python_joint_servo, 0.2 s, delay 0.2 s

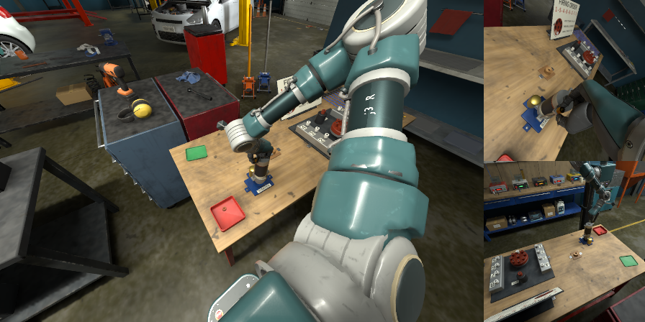R joints -44 129 14 126 69 -76 148, 408 -353 1060, -1 1 -100, 15 -99 -1, 6, tips 16 31 124, 16 59 126, 6 45 63, -10 43 56, -22 42 51. Torso joints 833. Base. Head -38 50. Camera 114 -51 1550, 50 -39 -77, -62 -79 0
arm.servo_j([-0.760, 2.251, 0.253, 2.199, 1.207, -1.322, 2.588])
arm.gripper.move(0.006)
arm.move_thumb(0.016, 0.031, 0.124)
arm.move_index(0.016, 0.059, 0.126)
arm.move_middle(0.006, 0.045, 0.063)
arm.move_ring(-0.010, 0.043, 0.056)
arm.move_little(-0.022, 0.042, 0.051)
torso.move(0.833)
base.move(0.000, 0.000, 0.000)
head.move(-0.664, 0.874)

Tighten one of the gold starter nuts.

arm.servo_j([-0.383, 2.116, -0.211, 2.316, 0.653, -0.817, 1.948])
arm.gripper.move(0.016)
arm.move_thumb(0.015, 0.027, 0.125)
arm.move_index(0.015, 0.069, 0.125)
arm.move_middle(0.006, 0.044, 0.068)
arm.move_ring(-0.010, 0.041, 0.062)
arm.move_little(-0.022, 0.041, 0.055)
head.move(-0.661, 0.873)
